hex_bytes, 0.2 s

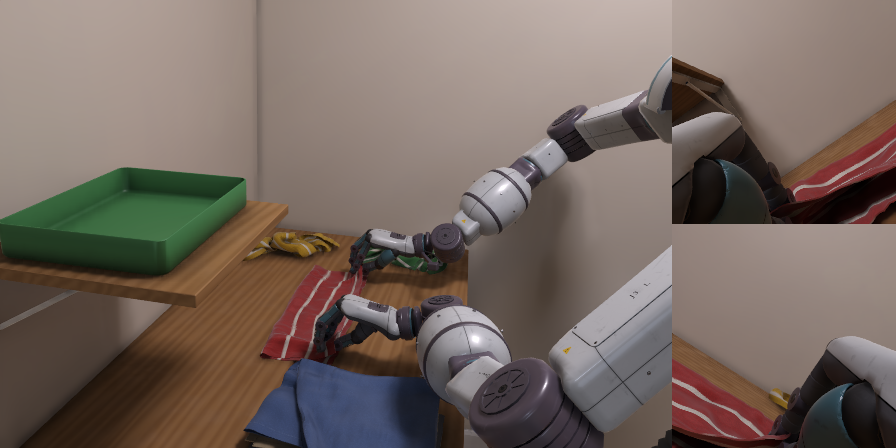R 80 631 1436, -63 76 16, -74 -65 19, 0, tips 18 47 154, 30 60 154, 6 62 154. L 6 635 1057, -63 77 11, 75 64 -18, 0, tips 21 -48 154, 31 -63 155, 6 -61 155. Base. Camera 669, 1 33 94, 100 -4 0

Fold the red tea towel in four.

800800800800800800E747ED70C8278048AF8117FE8AE8107EC7FF802800800800E807F88E88277FF7268127FE73F80F800800800
